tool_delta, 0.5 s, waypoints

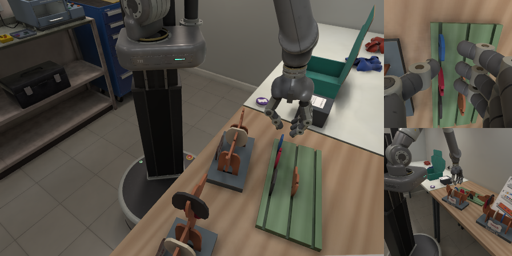R 310 479 566, 15 99 -7, 91 -16 -38, 21, tips 0 -23 176, 30 20 178, 0 20 178, -30 20 178. Base. Camera 1465, 0 66 75, 100 -1 0

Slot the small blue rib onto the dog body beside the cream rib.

R502497523499501499501t500500500i500500500m500500500r500500500 B500500500
